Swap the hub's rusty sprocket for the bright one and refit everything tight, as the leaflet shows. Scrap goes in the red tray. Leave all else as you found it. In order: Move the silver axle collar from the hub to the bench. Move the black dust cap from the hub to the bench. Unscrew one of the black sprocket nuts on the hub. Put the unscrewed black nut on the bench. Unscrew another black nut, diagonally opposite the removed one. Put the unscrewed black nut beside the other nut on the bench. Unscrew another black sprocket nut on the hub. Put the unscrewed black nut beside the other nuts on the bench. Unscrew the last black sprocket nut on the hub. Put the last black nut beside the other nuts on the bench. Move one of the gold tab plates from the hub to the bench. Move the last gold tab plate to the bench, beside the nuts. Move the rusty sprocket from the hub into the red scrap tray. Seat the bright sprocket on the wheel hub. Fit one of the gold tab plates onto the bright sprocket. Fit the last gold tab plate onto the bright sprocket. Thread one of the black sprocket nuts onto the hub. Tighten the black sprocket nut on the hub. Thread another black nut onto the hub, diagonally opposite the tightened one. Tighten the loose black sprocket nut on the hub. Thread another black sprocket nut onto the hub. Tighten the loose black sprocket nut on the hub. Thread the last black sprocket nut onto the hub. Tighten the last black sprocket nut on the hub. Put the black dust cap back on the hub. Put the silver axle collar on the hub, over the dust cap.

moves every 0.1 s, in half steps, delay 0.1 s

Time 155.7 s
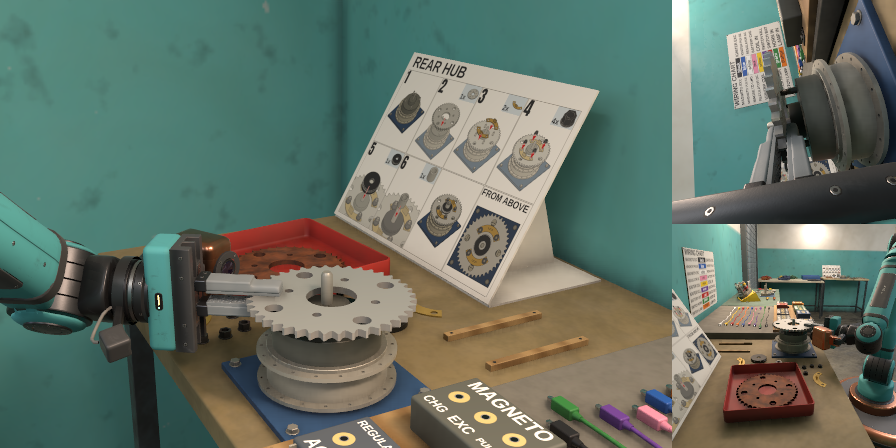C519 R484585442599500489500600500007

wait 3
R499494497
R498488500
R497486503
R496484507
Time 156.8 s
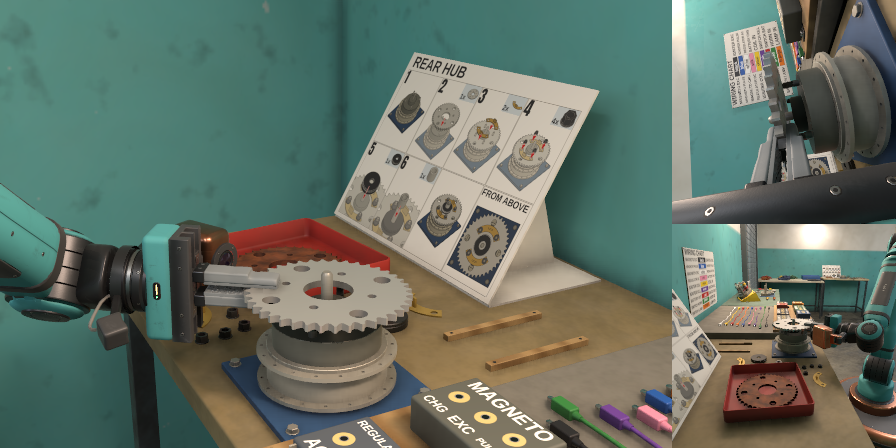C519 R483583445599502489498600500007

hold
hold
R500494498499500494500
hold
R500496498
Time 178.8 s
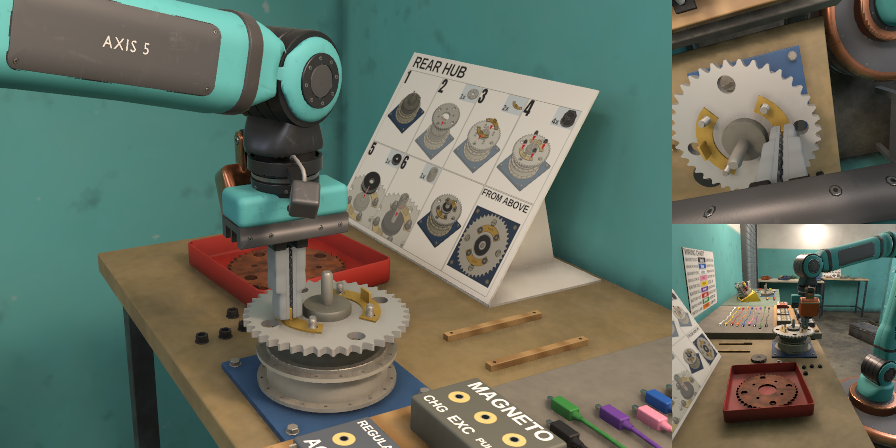C519 R485588438500600500411500454002

hold
hold
hold
R499492497500502500500
R499478497500506500500
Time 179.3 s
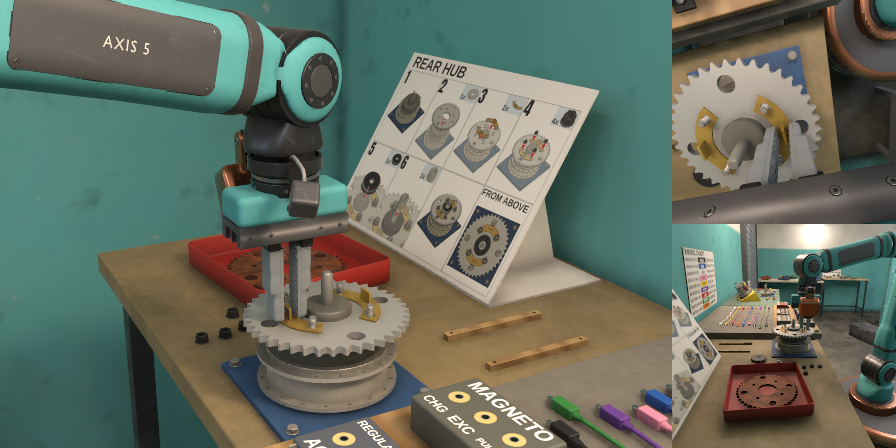C519 R485588438500600500411500454013

R493464510500522500500
R473458540500554500500
R454462573500584500509
R437474602500602500500
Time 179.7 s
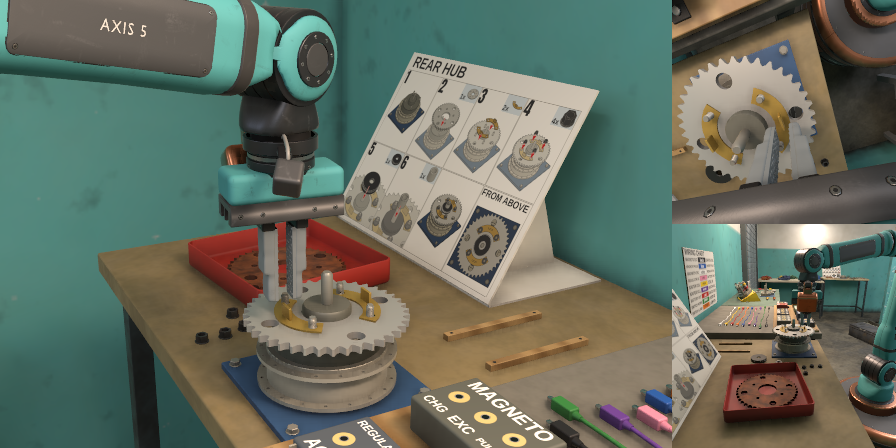C519 R482582444500600500403500477020

R430488615500608500500
R429510615502610500500
R434528605502614500500
R443556588502618500500
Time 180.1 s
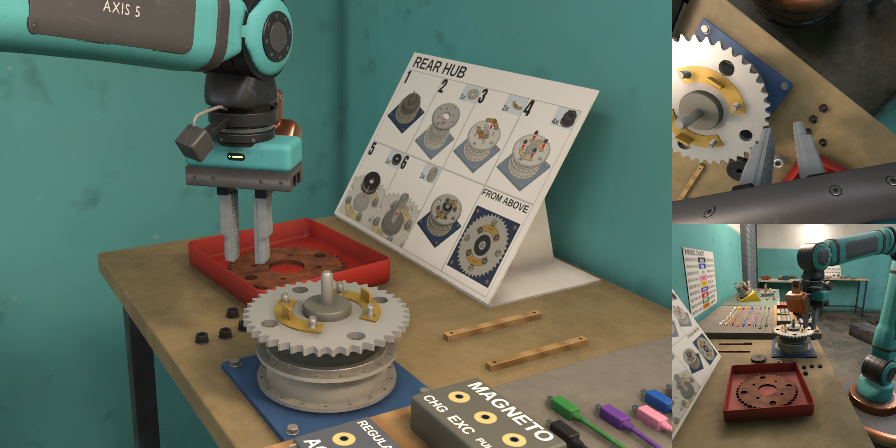C519 R471582462500600500408500539022

R456586566500622500500
R470602543500610500500
R485592522501576499500
R492564507503540500500
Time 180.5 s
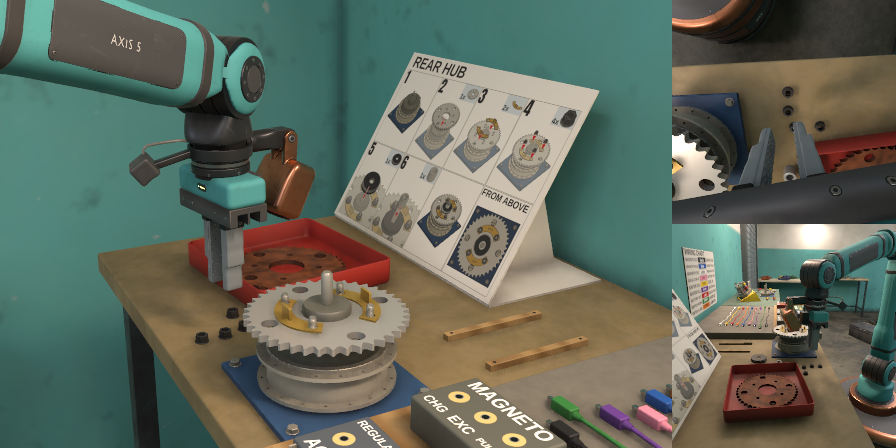C519 R465597472500600499448501585022

R498532499503516499500
R499512497
hold
hold
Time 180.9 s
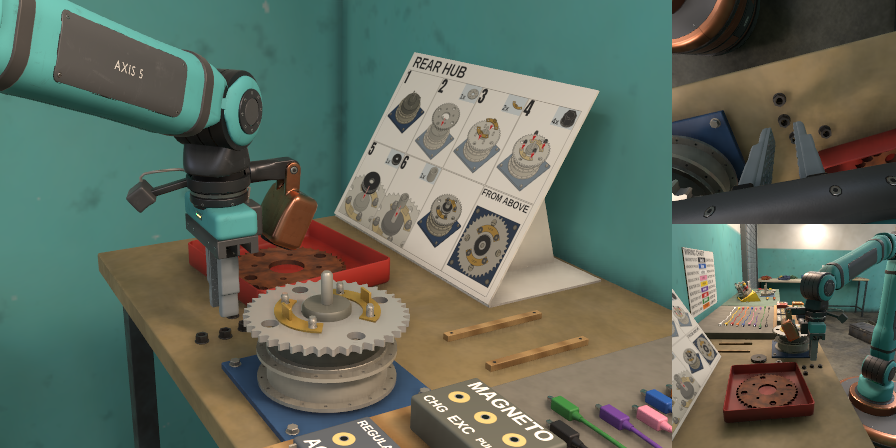C519 R465602472500600500454500589022

hold
R499514497
R499530497
R501542498
R501542498
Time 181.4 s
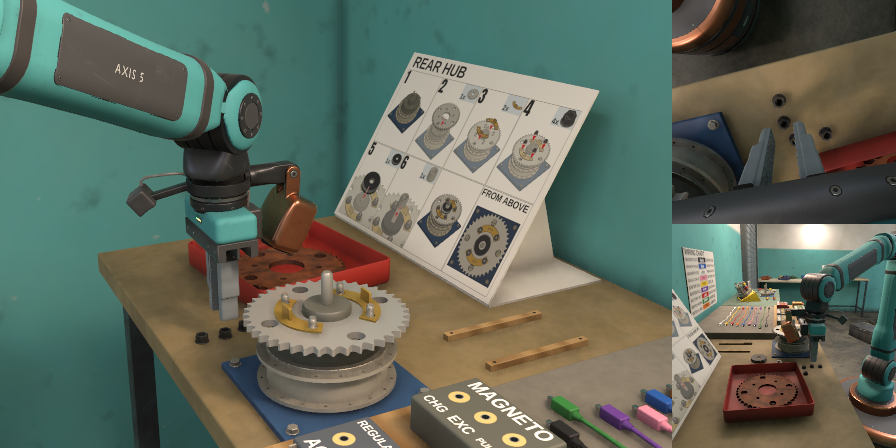C519 R465605472500600500454500589022

R499528497
hold
R499502497
hold
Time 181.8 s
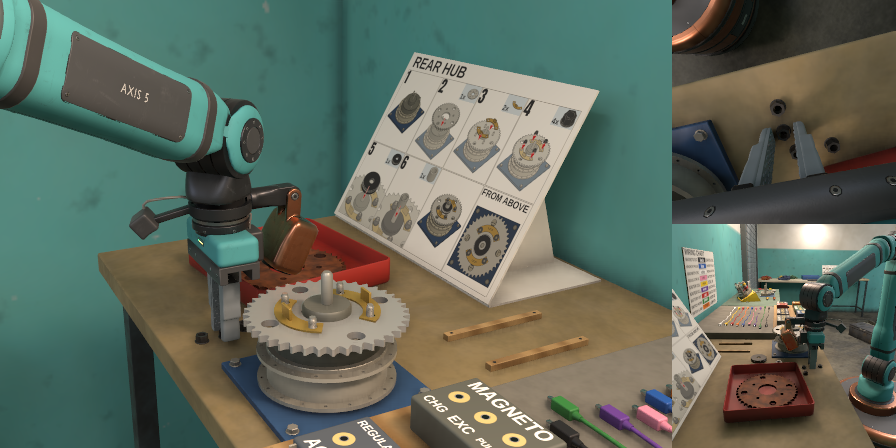C519 R465610472500600500454500589022

R499498497500500500478
hold
hold
hold
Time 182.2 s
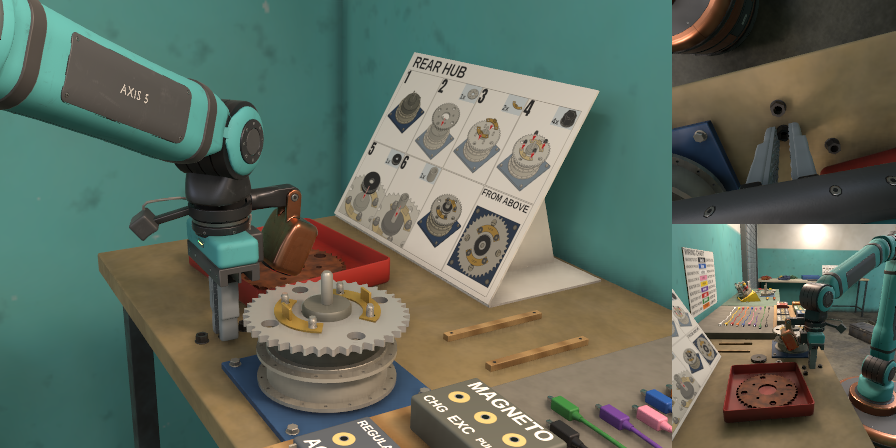C519 R465610472500600500454500589012

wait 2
R499478497
R499456497500498500500
R499426497500482500500
R501410498500462500500
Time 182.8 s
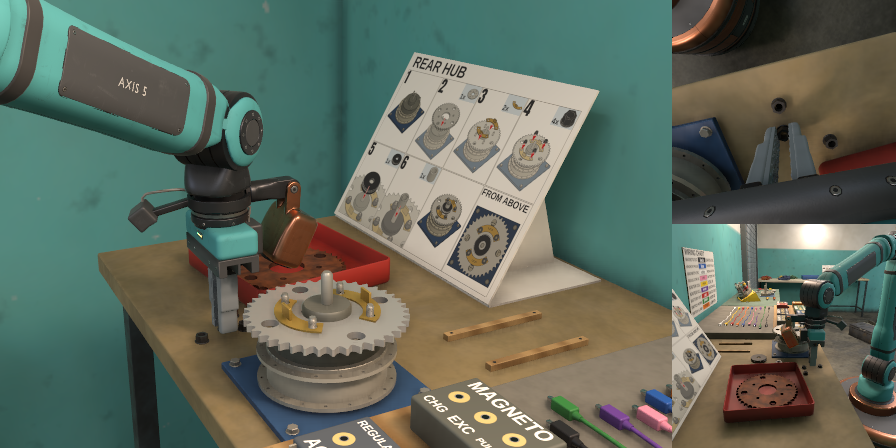C519 R465604472500600500452500588012

R504408497500426500500
R508416495500394500500
R515430491500374500500
R520440487499366501500
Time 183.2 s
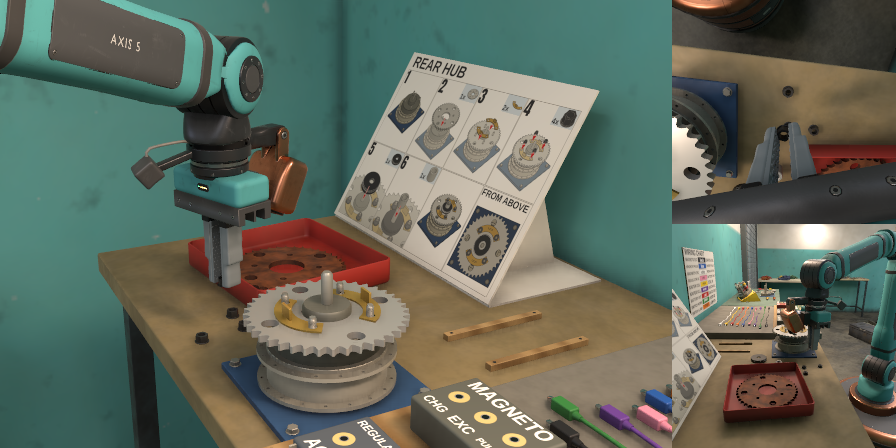C519 R466590471500600500415500553012

R529450482500366500500
R535458478500366500500
R542464475500368500500
R547472471500370500500
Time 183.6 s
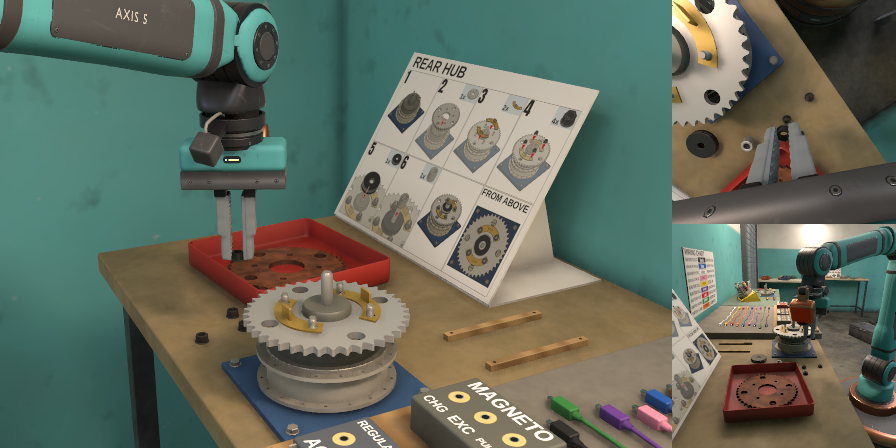C519 R472583469500600500402500479012

R552480470500370500500
R555486467500372500500
R561492466498372499500
R563494464499374499500
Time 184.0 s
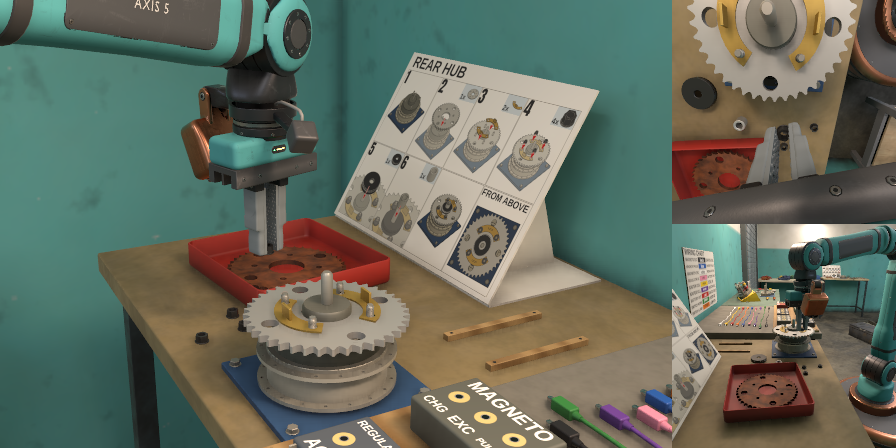C519 R481581464500600501442501418012

R564498462499374498500
R566498461500374500500
R566498460498374500500
R562502464498378500500
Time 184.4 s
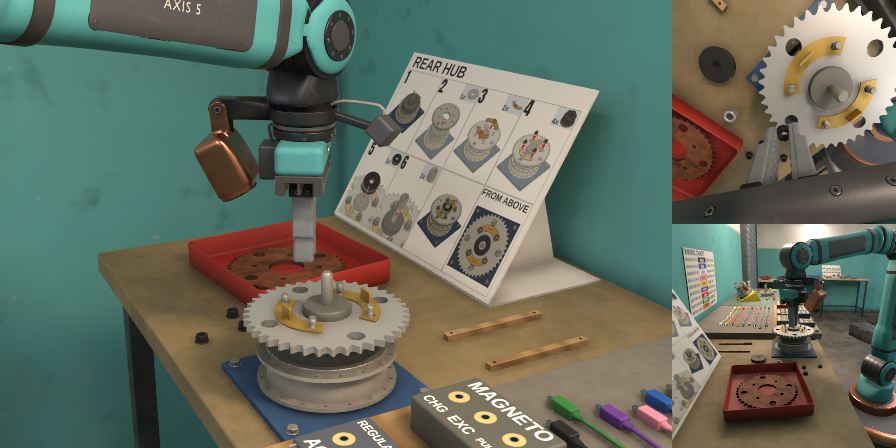C519 R492581458499600501511501401012

R547512473498392498500
R529520481501414498500
R512518490501448498500
hold
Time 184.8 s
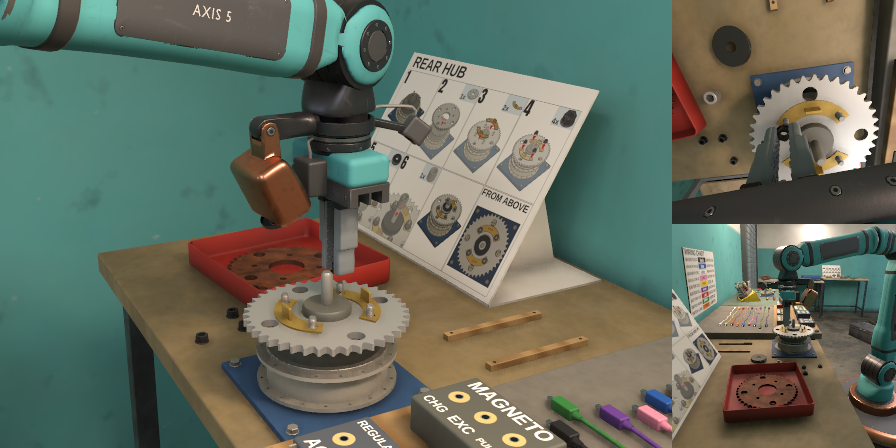C519 R498583454500600500561500420012

hold
hold
hold
R500504497
R500510497
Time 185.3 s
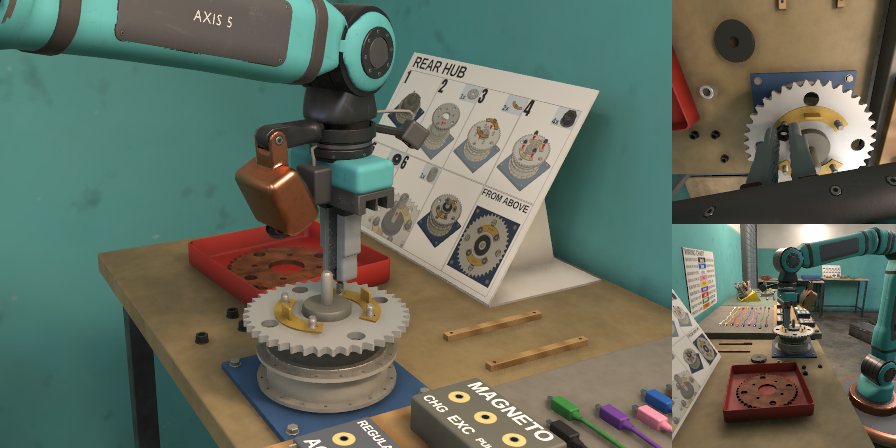C519 R499584454500600500563500422012

R500516497
R498518499500506500500
R498512499500544500500
R498506499500588500500
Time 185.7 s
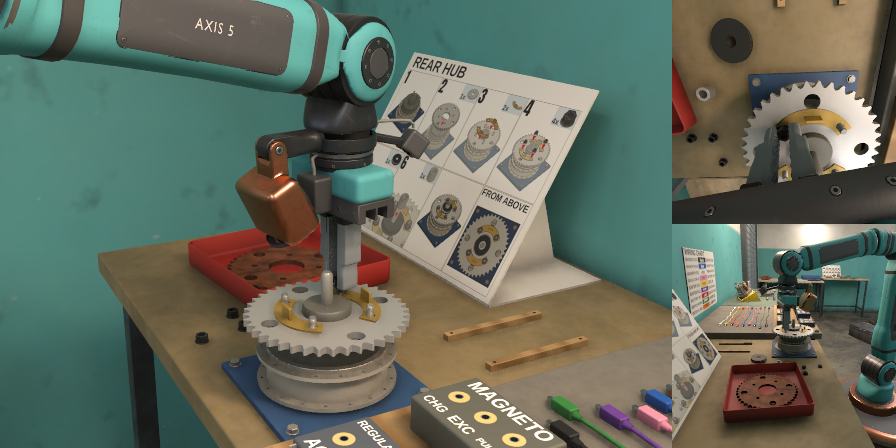C519 R499587454500600500558500419012

R498500499500622500500
R499500497500634500500
R499500498500638500500
R498500498500638500500
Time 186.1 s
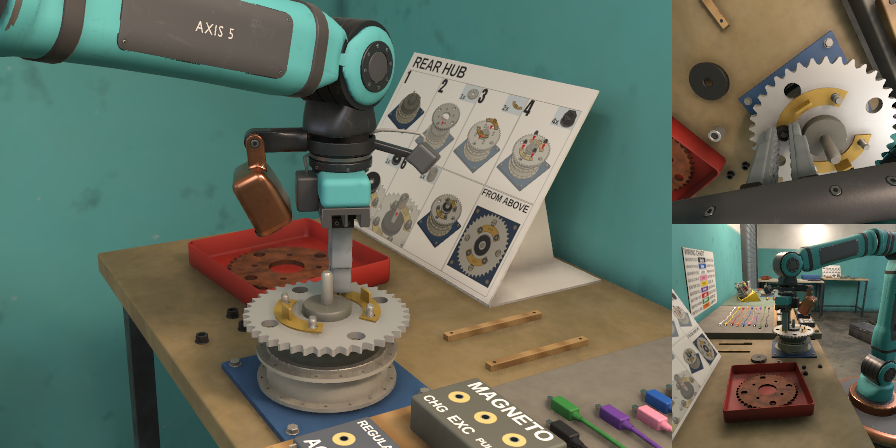C519 R498587454500600500490500401012

R500500498500640500500
R499500498500640500500
R498500496500640500500
R500500497500640500500
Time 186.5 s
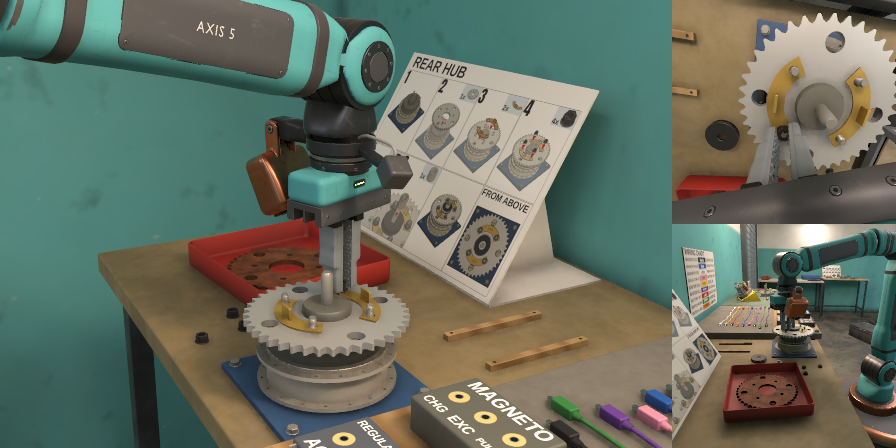C519 R499587454500600500421500439012

R500500497500640500500
R499500497500640500500
R499500498501640498500
R498500496500640498500
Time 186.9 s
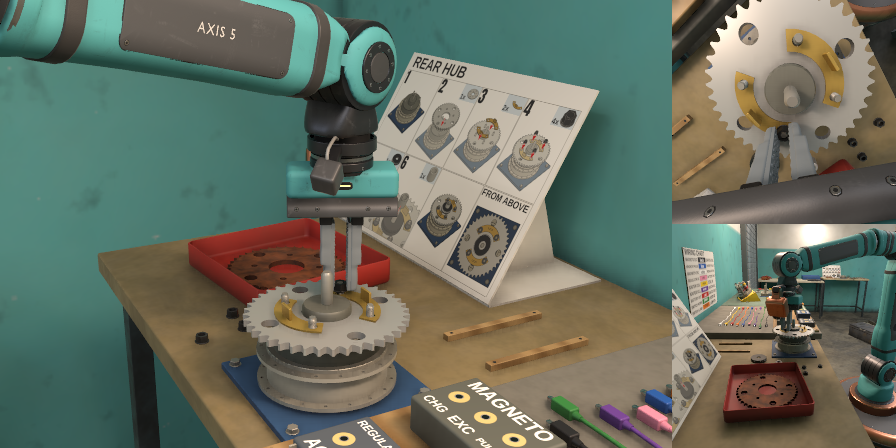C519 R499587454499600500401499514012

R497500496500640498500
R499500496500638500500
R498500497500638500500
R497500497500640500500
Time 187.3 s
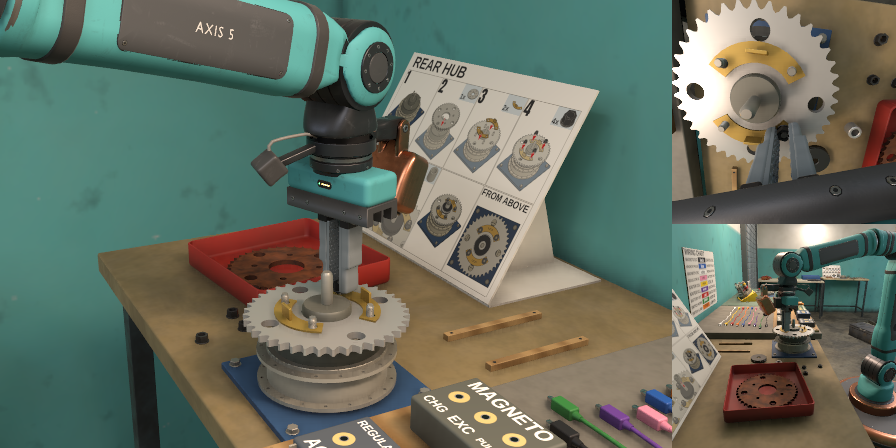C519 R499587454500600501441500581012

R498500496500640500500
R497500497500640500500
R498500498500640500500
R498500498498640502500
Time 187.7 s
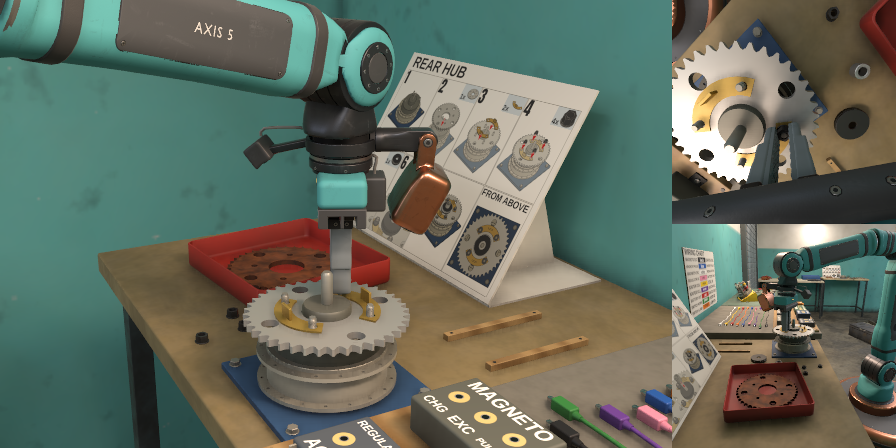C519 R499587454501600501518499598012

R498500498498640502500
R497500497498640501500
R498500497500640500500
R497500497500638500500
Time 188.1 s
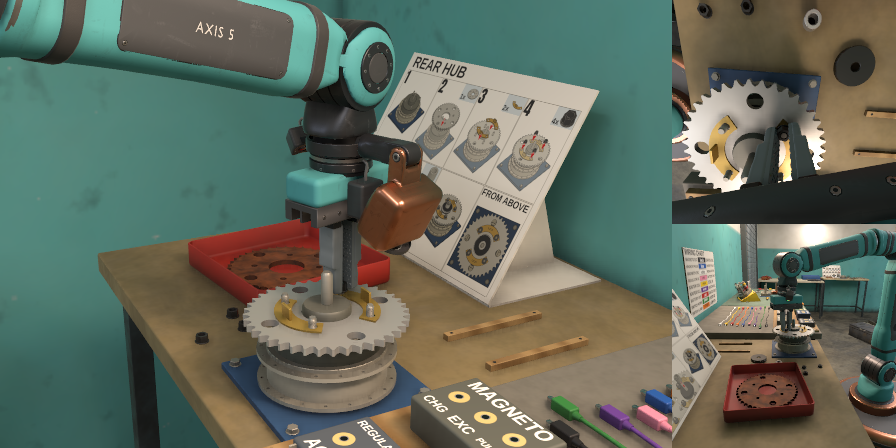C519 R499587454500600500584500555012

R498500499500638500500
R499500497500640500500
R498500498500640500500
R498500498500612502500
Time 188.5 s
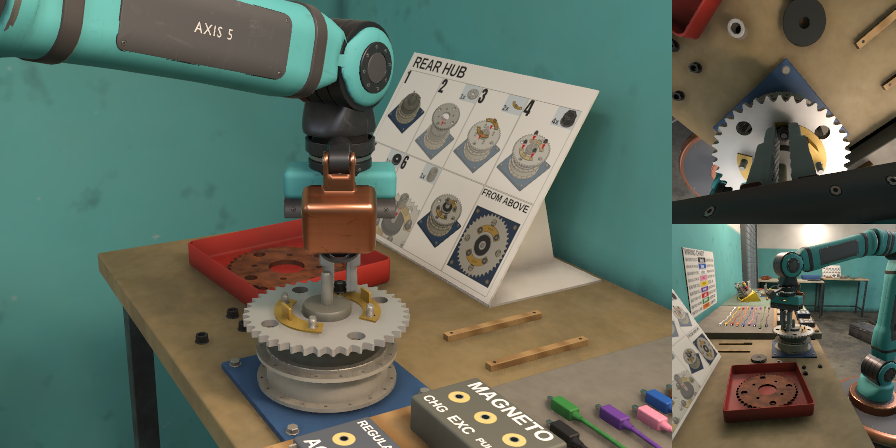C519 R499587454501600500598499478012

R500500498500568502500
hold
hold
hold
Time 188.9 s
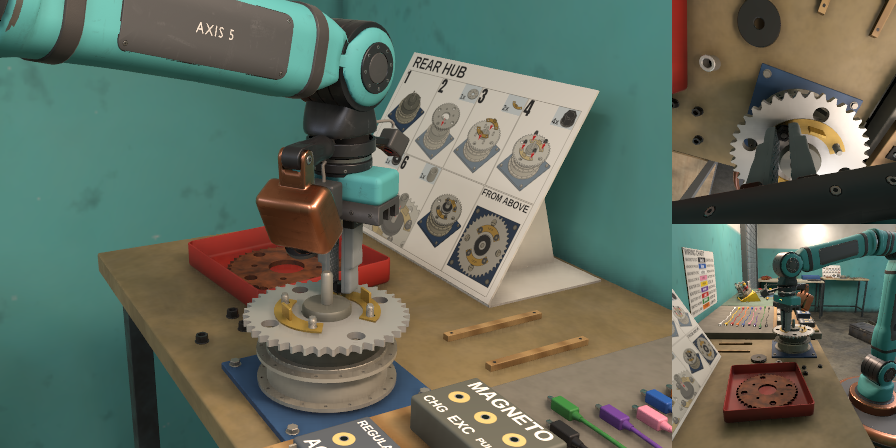C519 R499587454500600500587500450012

hold
R499496498500454500510
R499494498500406500506
R499492498500370500500
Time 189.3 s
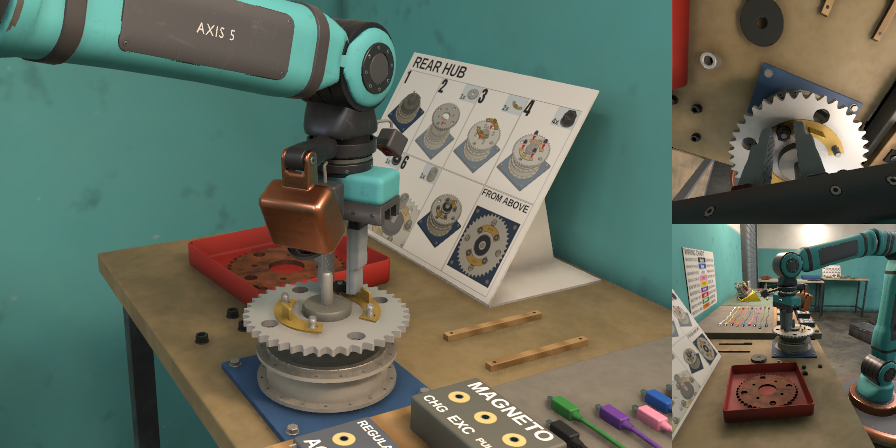C519 R499587454500600500595500468018

R497494499500358500500
R498496498500356500500
R498498498500356500500
R499498498500356500500
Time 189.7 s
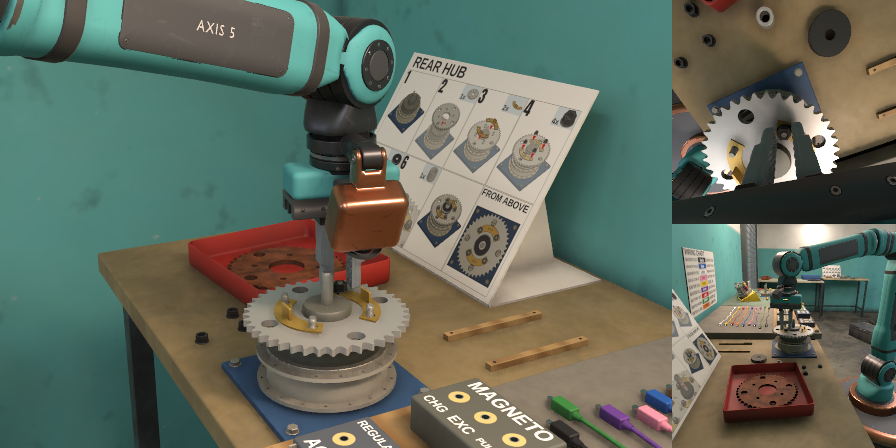C519 R499587454500600499588501548018

R499498497501356498500
R498498499501356498500
R499496498502356499500
R499496498500356500500
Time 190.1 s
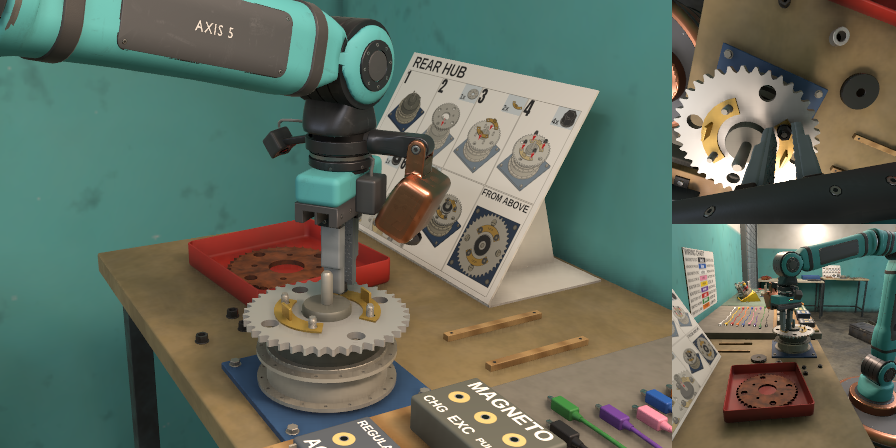C519 R498587454500600500524500597018

R500496498500356500500
R500498498500356502500
R498498498500356500500
R499498497502356501500
